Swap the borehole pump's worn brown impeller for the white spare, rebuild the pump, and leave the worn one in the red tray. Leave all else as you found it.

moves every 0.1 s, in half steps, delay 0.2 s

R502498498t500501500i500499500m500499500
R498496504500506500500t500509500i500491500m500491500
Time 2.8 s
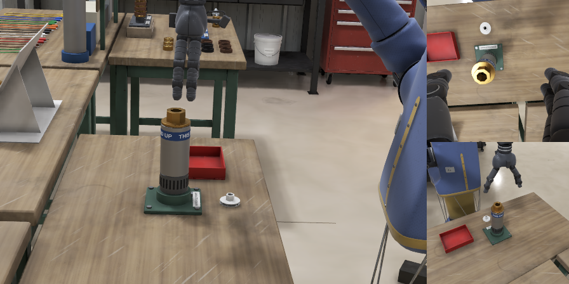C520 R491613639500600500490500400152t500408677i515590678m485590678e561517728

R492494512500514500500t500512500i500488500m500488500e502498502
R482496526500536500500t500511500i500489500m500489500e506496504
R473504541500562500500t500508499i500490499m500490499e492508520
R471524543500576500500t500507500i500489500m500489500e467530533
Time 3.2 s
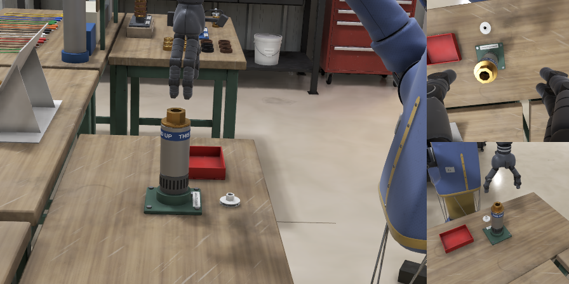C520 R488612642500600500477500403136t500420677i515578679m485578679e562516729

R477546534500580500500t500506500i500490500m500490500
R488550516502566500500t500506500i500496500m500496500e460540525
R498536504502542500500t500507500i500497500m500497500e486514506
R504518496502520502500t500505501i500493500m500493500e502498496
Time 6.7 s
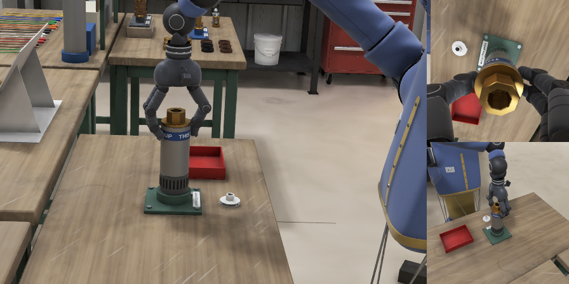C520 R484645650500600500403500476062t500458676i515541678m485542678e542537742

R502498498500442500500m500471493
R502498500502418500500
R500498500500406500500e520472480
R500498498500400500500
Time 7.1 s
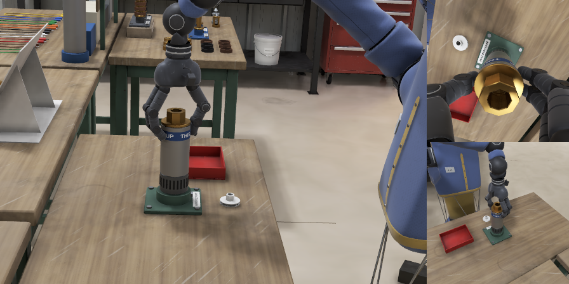C520 R484645650500600500414500449061t500458676i515541678m485542678e545534740

R500498498500396502500
R500498498500396500500e524470474
R498498498500396500500
R498498498500396502500e527470471
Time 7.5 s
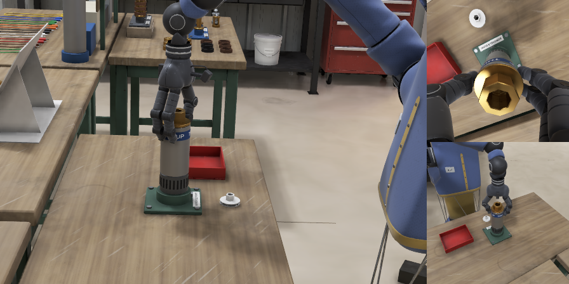C520 R483645650500600500473500404061t500457676i515541678m485541678e551527736

R498498498500396502500
R500498496500396500500
R498498496500396500500e527474467
R498498496500396502500
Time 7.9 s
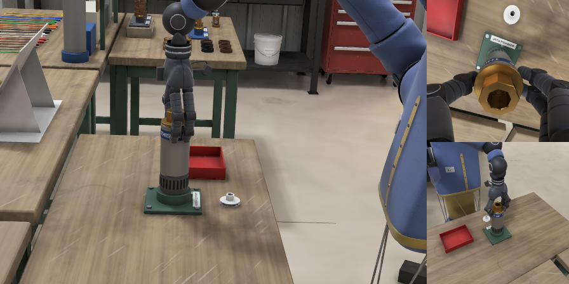C520 R483645650500600500549500413061t500457676i515541678m485541678e557520730

R500498494500394502500e531474463
R500498494500394500500
R500498494500396500500
R500498494500398502500e529480461
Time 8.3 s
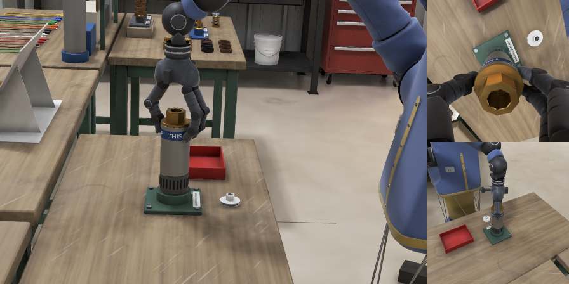C520 R483645650500600500596500473061t500458676i515541678m485541678e564514722

R502498494498396502500
R502496494500396500500e527484457
R502498494500396500500
R504498494498398502500e527486455
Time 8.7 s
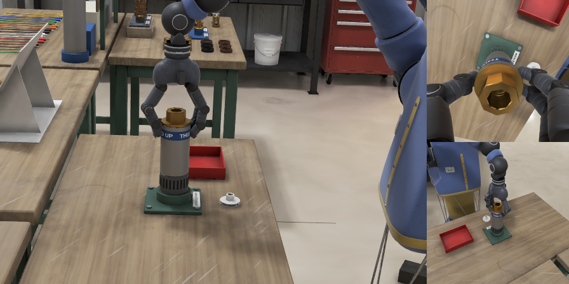C520 R483645650500600500587500549061t500458676i515541678m485541678e571510713

R504498494498396500500
R504498494500400500500e515496468
R504498494500404502500e502500490
R504498496498406500500e496502502
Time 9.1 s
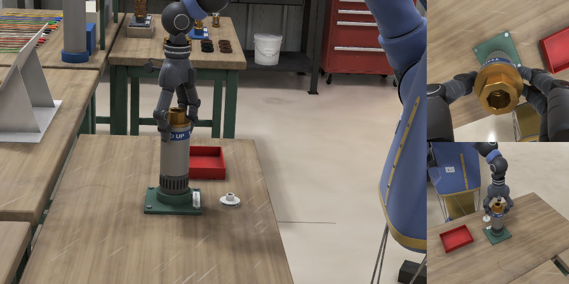C520 R483645649501600500528499596061t500458676i515541678m485542678e577507704

R504498496498406500500e494502504
R504498496500406500500e494504504
R504498496500404500500e494504504
R504498498500408500500t500521495i500482496m500482496e490504510
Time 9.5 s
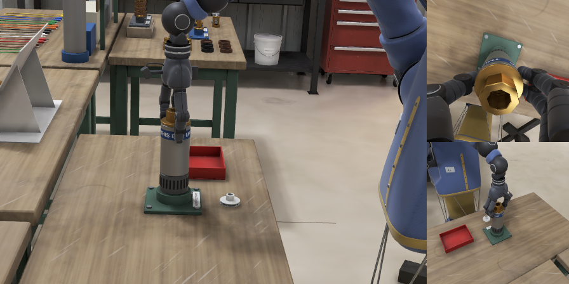C520 R483645649500600500458500591061t500458676i515541678m485542678e577506703

R504498498498420500500t500504500i500497500m500497500e484506524
R504498498498440500500t500499500i500501500m500501500e479510528
R502498498500470500500t500497500i500502500m500502500
Rt500497500i500503500m500503500
